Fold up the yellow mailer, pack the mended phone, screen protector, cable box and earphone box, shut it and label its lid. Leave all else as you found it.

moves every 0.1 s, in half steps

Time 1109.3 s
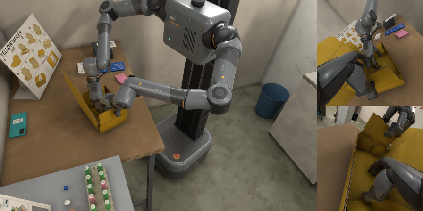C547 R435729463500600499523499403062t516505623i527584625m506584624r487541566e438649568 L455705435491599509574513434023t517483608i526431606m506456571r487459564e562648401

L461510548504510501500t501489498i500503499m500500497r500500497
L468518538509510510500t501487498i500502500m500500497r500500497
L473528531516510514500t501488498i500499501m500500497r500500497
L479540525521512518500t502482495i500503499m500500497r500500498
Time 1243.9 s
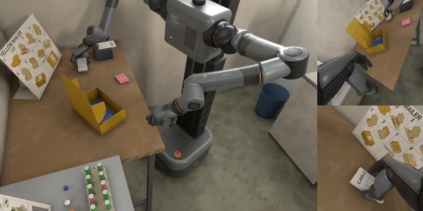C547 R392722544498600499405498470050t516510624i526576625m506576625r487540559e457615605 L514690405500600500597500478060t517491623i527416624m506415624r487459567e620613413

hold
R503452492500496500500r500501499
R507408479500492500500
R522416446502488501500
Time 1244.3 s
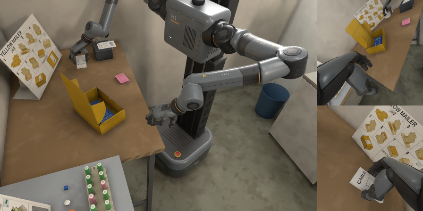C547 R392716543498600499405498468050t516510624i526576625m506576625r487542558e460610607 L513690405501600500597499477060t517491623i527416624m506415624r487459567e620613413

R537448415502484501500
R543472398500482500500
R542484394501480498500
R543488392501480498500
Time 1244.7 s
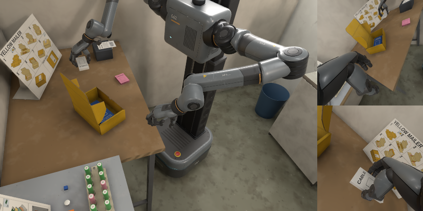C547 R401705522498600499411498455050t516510624i526576625m506576625r487542557e457612604 L514690405500600500597500478060t517491623i527416624m506415624r487459567e620613413

R545486393500482500500
R549486394500482500500e460534461
R552488395500482500500e459532452
R558492399497482501500e462536449
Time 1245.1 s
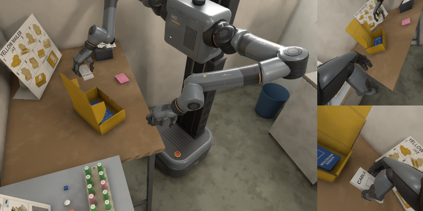C547 R412702498498600499418498443050t516510624i526576625m506576625r487542557e448620596 L514690405500600500597500478060t517491623i527416624m506415624r487459567e620613413

R563496403498482499500e464538444
R568496405500482500500e464536439
R569500407500482500500
R563504403498482499500
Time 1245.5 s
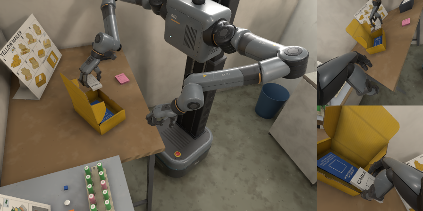C547 R426702477498600499426498433050t516510624i526576625m506576625r487542557e441628582 L514690405500600500597500477060t517491623i527416624m506415624r487459567e620613413

R551508399498486499500
R537522396500492500500e480546402
R526542403e489548401
R514572433e501556429
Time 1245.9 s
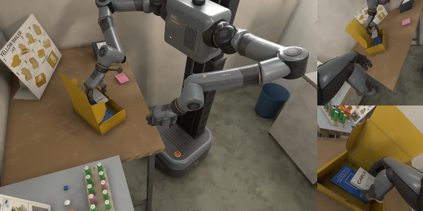C547 R435707455499600499431499428050t516510624i526576625m506576625r487542557e437638562 L514690405500600500597500478060t517491623i527416624m506415624r487459567e620613413

R505594468e510558459
R499584491497500501500e511548480
R497556503t501511500i500494499m500495499r500501499
R497528503t500504500i500498500m500498500r500500499 L499500502
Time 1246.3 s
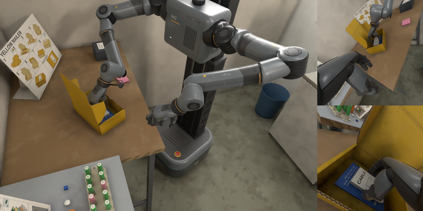C547 R435722450498600499431498428050t516510624i526576625m506576625r487542557e438648555 L514690405500600500597500478060t517491623i527416624m506415624r487459567e620613413

R499510502t500499500i500501500m500501500r500499500
Rt500499500i500502500r500499501 L501500498
R499506502t500498500i500502500m500502500
Rt501498500i500502500m500502500
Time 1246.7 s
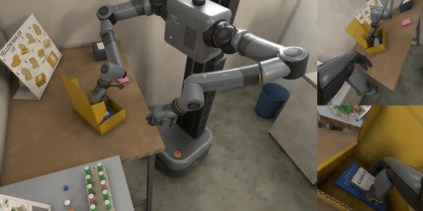C547 R435724450498600498431498428053t516508624i526578625m506578625r487542557e439649555 L514690405500600500597500477060t517491623i527416624m506415624r487459567e620613413

Rt501494500i501506500m500507500r500500501
Ri501507500m500509500r500499505 L500500500
Rm500506500r500498506
Rt501496500r500499506
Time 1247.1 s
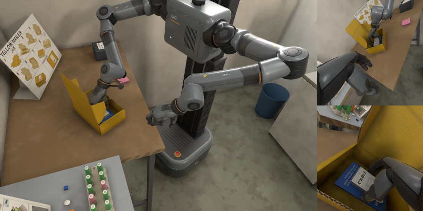C547 R435724450498600498431498428065t516504624i527585625m506586625r487540562e439649555 L514690405500600500597500477060t517491623i527416624m506415624r487459567e620613413

Rt501501500r500500505
Rt501504500i500499499m500498499
Rt501509500i500497500m500496499r500500499
Rt501514500i500494500m500493499r500500497
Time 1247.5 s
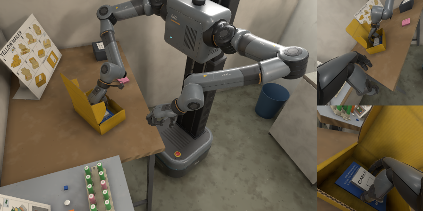C547 R435724451498600498431498428063t516505624i527584625m506585624r487540566e439649555 L514690405500600500597500477060t517491623i527416624m506415624r487459567e620613413

hold
R499498504t501510500i500497500r500500498
R501460504t500504500i500501500m500497500r500500499
R501416509t500498500i500502500m500501500r500500502
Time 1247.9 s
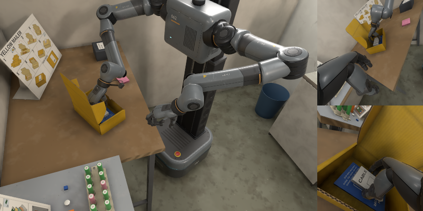C547 R435721451499600499431498428052t517513624i527582625m506581624r487540563e438647556 L514690405500600500597500478060t517491623i527416624m506415624r487459567e620613413

R499404529500494500500t500490500i501509500m500509500r500500504e488436540
R495420553500486500500t500483500i501514500m500516500
R489448570500474500500t500481499i502517500m500518500
R486472580501466498500t500486499i501509500m500514500
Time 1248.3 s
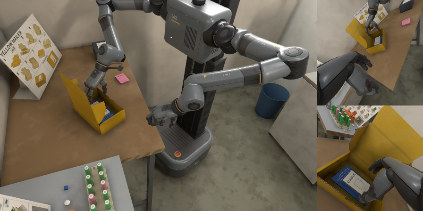C547 R434704461498600498439497421084t517496624i528597625m506597625r487540566e437634569 L514690405500600500597500478060t517491623i527416624m506415624r487459567e620613413

R484488585501462498500i500505500 L497500501
R486494586500462500500i500503499
R488500585501462498500 L503500499
R491504583501460498500
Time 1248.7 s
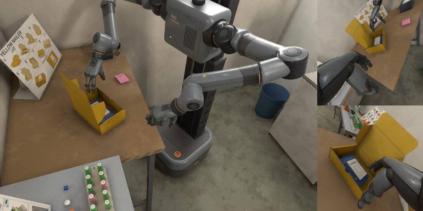C547 R431703479499600498464498407096t517489622i529603624m506604625r487540567e443623587 L514690405500600500597500477060t517491623i527416624m506415624r487459567e620613413

R490506585501460498500
R490508585500462500500
R500514582500462500500
R513522579503462499500
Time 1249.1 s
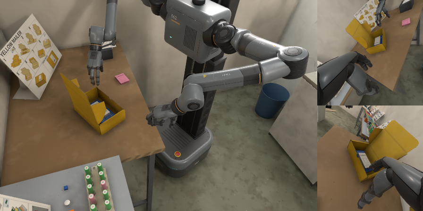C547 R430705497499600497493497400096t517490622i529604624m506604625r487540567e451613598 L514690405500600500597500477060t517491623i527416624m506415624r487459567e620613413

R526530572503462499500
R539534566501462498500
R546538562501462498500
R550538557501460498500
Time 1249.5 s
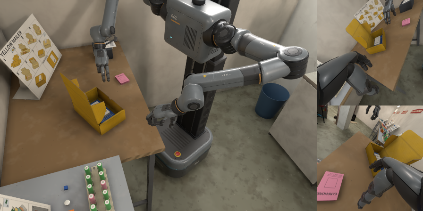C547 R436711510500600498517498402096t517490622i529604624m506604625r487540567e455610602 L514690405500600500597500477060t517491623i527416624m506415624r487459567e620613413

R556534553501460498500
R564530547501462498500
R571528541501462498500
R569522534503464499500
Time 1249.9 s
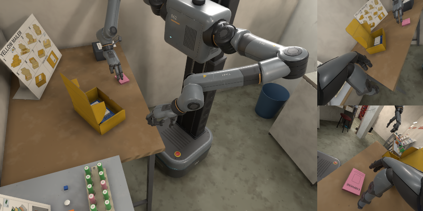C547 R449718521501600498545497411096t517490622i529604624m506604625r487540567e457610604 L514690405500600500597500477060t517491623i527416624m506415624r487459567e620613413

R544512519502478501500
R515504507500492500500
hold
hold
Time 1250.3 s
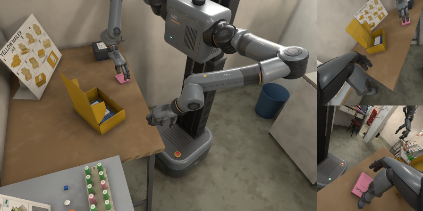C547 R457720525501600498557498418096t517490622i529604624m506604625r487540567e457610604 L514690405500600500597500477060t517491623i527416624m506415624r487459567e620613413

R503528497
R505552497
R504550499
R500532500e483514482
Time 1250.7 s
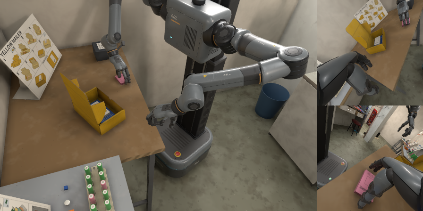C547 R457727524501600498557498418096t517490623i529604624m506604625r487540567e453615601 L514690405500600500597500478060t517491623i527416624m506415624r487459567e620613413

R500516500
hold
hold
Rt500504501i500495500m500497500
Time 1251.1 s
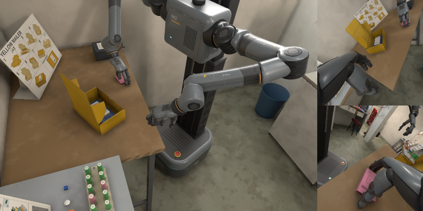C547 R457730524501600498557498418096t517489622i529604624m506604625r487540567e452616599 L514690405500600500597500477060t517491623i527416624m506415624r487459567e620613413

Rt500506501i499493500m500495500
Ri499494500
Ri499494500m500494500
Ri499493500m500494500
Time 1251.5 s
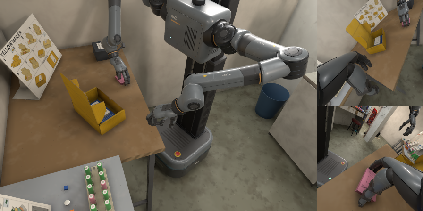C547 R457730524501600498557498418089t517493623i528596624m506601624r487540567e452615599 L514690405500600500597500478060t517491623i527416624m506415624r487459567e620613413

Ri499494500m500494500
Rt500497500i500499500m500494500
Rm500494501
Rm500494501
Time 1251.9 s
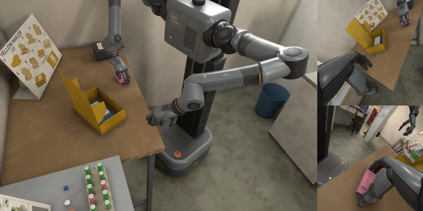C547 R457730524501600498557498418084t517492623i528591624m506595624r487540567e452615600 L514690405500600500597500477060t517491623i527416624m506415624r487459567e620613413

Rm500494500
Rm500495500
Rm500495500
Rm500495500
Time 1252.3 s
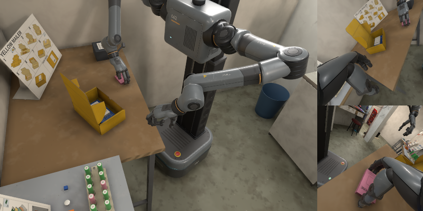C547 R458730524501600498557498418083t517491623i528591624m506590624r487540567e452615599 L514690405500600500597500478060t517491623i527416624m506415624r487459567e620613413

hold
Rm500495500
Rm500495500
Rm500499500
Rt500508502i500496500m500498500
Rt500514503i500494501m500496500r500500497
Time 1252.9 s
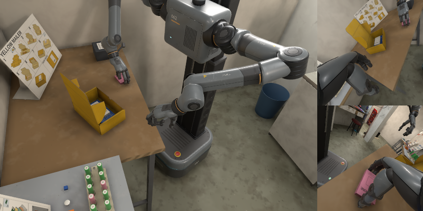C547 R458730524501600498557498418081t517491623i528591624m506587624r487540567e452615599 L514690405500600500597500477060t517491623i527416624m506415624r487459567e620613413

Rt500517503i499492501m500494500
Rm500492499r500500497
R500496500m500491499r500500497
R500486500r500500497
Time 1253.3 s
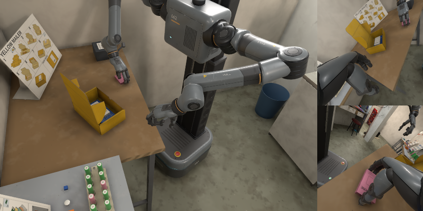C547 R457730524501600498557498418076t516495624i527588625m506587624r487540563e452615600 L514690405500600500597500477060t517491623i527416624m506415624r487459567e620613413

R500468500t501512502r500500497
R500458500
R500470500r500501497
hold
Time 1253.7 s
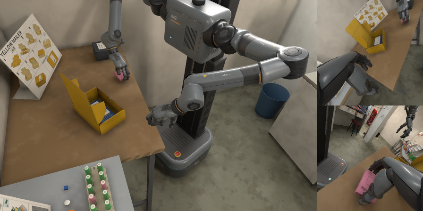C547 R457723524501600498557498418076t517495624i527588625m506587624r487541559e456612603 L514690405500600500597500477060t517491623i527416624m506415624r487459567e620613413

hold
Rt500512502r500501498
R496498499500502500500
R472482488500518500500
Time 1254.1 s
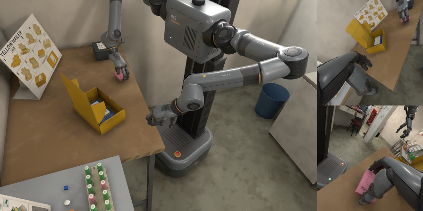C547 R457723524501600498557498418076t517495624i527588625m506587624r487542557e456612603 L514690405500600500597500477060t517491623i527416624m506415624r487459567e620613413

R445466475500534500500
R436458465500540500500
R438458458500542500500
R445458452500542500500
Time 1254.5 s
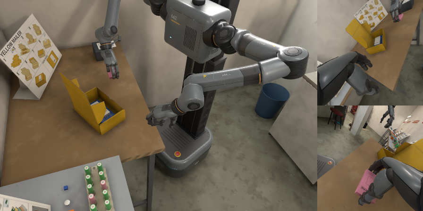C547 R444715517501600498531498405076t517495624i527587625m506587624r486542556e457610604 L514690405500600500597500477060t517491623i527416624m506415624r487459567e620613413

R451458445502542501500
R457460439502542501500
R461464434499542502500
R473472432497540501500
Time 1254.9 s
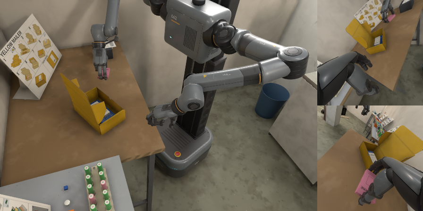C547 R435707506501600499504499400076t517495624i527587625m506587624r486542556e455611601 L514690405500600500597500477060t517491623i527416624m506415624r487459567e620613413

R485478427497538501500
R495486422499540502500
R502494418499542502500
R506496413499542502500 L500500500
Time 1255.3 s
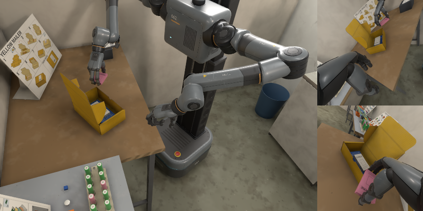C547 R432703490500600499474499403076t517495624i527587625m506587624r486542556e447618594 L514690405500600500597500477060t517491623i527416624m506415624r487459567e620613413

R509498412499542502500e457548428
R511500413499542502500
R513504413499542502500
R513512412499536502500
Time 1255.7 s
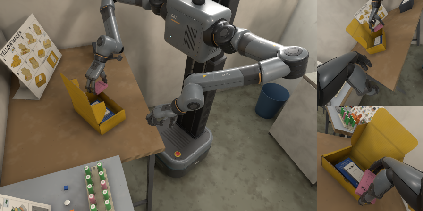C547 R434702469499600499441498419076t517495624i527587625m506587624r486542556e439629576 L514690405500600500597500477060t517491623i527416624m506415624r487459567e620613413

R515522412499528502500
R512550428499516502500e493552415
R508582452e502554437
R502582475t499512502r500501500e507548462
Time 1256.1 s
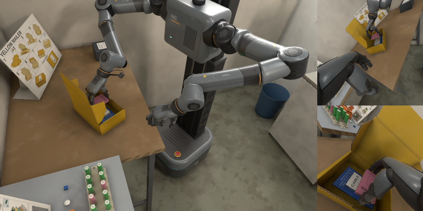C547 R436713453499600498431498428076t517495624i527587625m506587624r486542556e437641558 L514690405500600500597500478060t517491623i527416624m506415624r487459567e620613413

R501562492500500500500t499510502m500493500
R499536502t500504501i500498500m500497500 L499498502
R501514503t501500500i500501500m500501500r500499500
Rt501500500
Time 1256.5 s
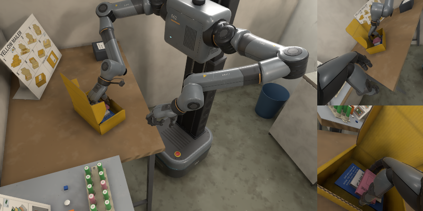C547 R436721452499600498431498428077t516494624i527588625m506587625r486543556e438646556 L514690405500600500597500477060t517491623i527416624m506415624r487459567e620613413

Rt501499500i500502500m500502500
Rt500499500i500502500m500502500
Rt500498499i500504500m500503500
Rt500498499
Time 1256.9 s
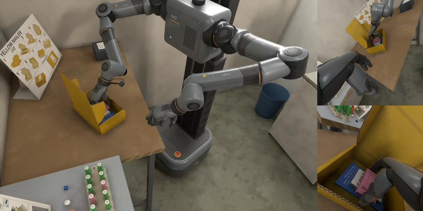C547 R436722452499600498431498428083t517492623i528591625m506591625r487542556e438646556 L514690405500600500597500477060t517491623i527416624m506415624r487459567e620613413

Rm500502500r500500501
Rt500499500i501506500m500507500r500499505
Rt500501501m500508500r500500506
Rt500503501r500499505
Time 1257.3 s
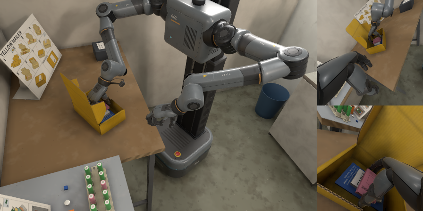C547 R436722452499600498431498428091t517490623i528598625m506597625r487541561e438646556 L514690405500600500597500477060t517491623i527416624m506415624r487459567e620613413

Rt500504501i500501500m500502500r500499505
Rr500499504
Ri500501500
hold
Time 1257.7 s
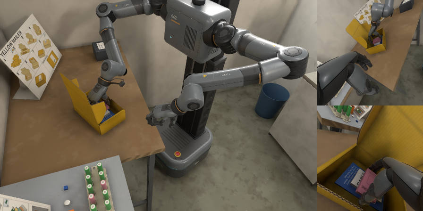C547 R436721452499600498431498428089t517494624i528600625m506599625r487540566e438646556 L514690405500600500597500477060t517491623i527416624m506415624r487459567e620613413

Rr500500501
R500498500 L499500502t500497500i500502500m500502500
R502474501 L480504529t500492500i499508500m500507500
R503444503t500501500m500498500 L453510562t500487500i499512500m500512500
R504430506499500502500t500507500i499494500m500493500 L439512581500502500500t500488500i499512500m500512500
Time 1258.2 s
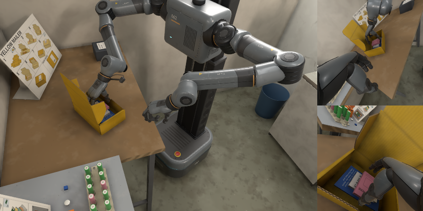C547 R437714452498600498431497428087t517495624i528599625m506598625r487540567e437643557 L507691414501600500597499477041t517482623i526425625m506424624r487459567e617617411

R504428506497500503500t500512500i499490500m500488500e493458515 L436514582497506501500t500490500i500505500m500510500
R504426506497500503500i499490499m500488500e495460515 L439514581495514503500t500498500i500505500m500505500
R508428507497500503500t500510499i499491499m500488500e497464516 L441514579492522506500t500498500m500503500
R508428507496500505500t500510500i499490500m500488500 L444514578491526508500t500501500i500501500m500501500
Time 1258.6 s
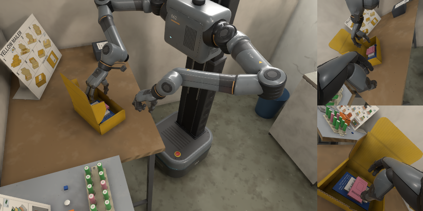C547 R438698454495600495431493428059t517509624i527586625m506583625r487540567e436635561 L494694431498600495594500466028t517476623i526431625m506432624r487459567e605629404

R506426508496500505500t500511500i499488500m500488500 L445516576492526506500t501493499i500503499m500504499r500500498
R508428509496500505500t500511500i499488500m500488500 L443516576492528506500t500498500i500501500m500501500r500501500
R508428507496500505500t500509500i499488500m500495500 L439516572491528508500t500496500i500503500m500502500r500500499e420542494
R504428506497500503500t500509500i500495500m500495500 L436526546491526508500t500502501i500499501m500498501r500500501
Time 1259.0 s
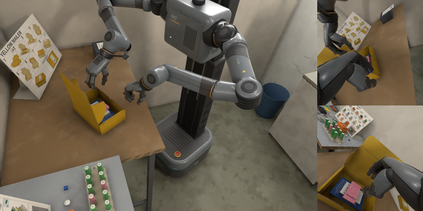C547 R439681455491599492431488428033t517521624i526571625m506571625r487540567e436628565 L481698447492599490585501447023t517473623i525433624m506434624r487460566e588641402

R502428501495500503500t500503500i500496500 L428538512490526505500
R491434489494498504500t500503500 L426548475490526505500i500499500
R477440475496498505500t500502499i500496499m500498499e499476489 L433554450491526508500
R468448464496500505500t500501500i500499500m500499500e498476480 L456558455496518507500
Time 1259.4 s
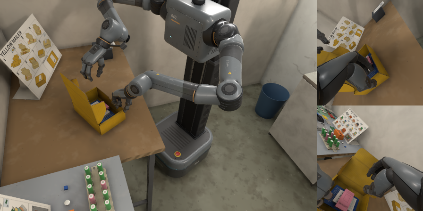C547 R436667452488599488432483428026t517525623i525567624m506568624r487540567e436622565 L465709441486598485573500432026t517475624i525432625m506432625r487460567e573645403

R464452458494500504500t500501500 L484562480
R463454460494500504500m500501500 L502564494
R463452460494500504500 L503560499t500497500i500501500m500502500
R460462457497500503500 L502550501t500497499
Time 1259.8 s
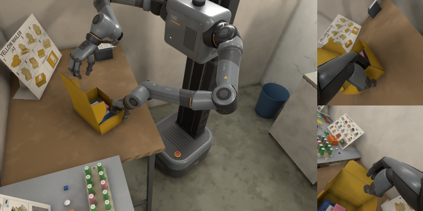C547 R428657443485598484433479429026t517525624i525568625m506568624r487540567e436619559 L465722440485598485572500431024t517473624i525433625m506433625r487460567e571652405

R455470453 L501534498t500490497i500504499m500505498r500500498
R461500459 L501520498t500496500i500503500m500504500r500500501
R469532468 Li500504500m500505500r500500502
R481560481e498522487 Lt500500501
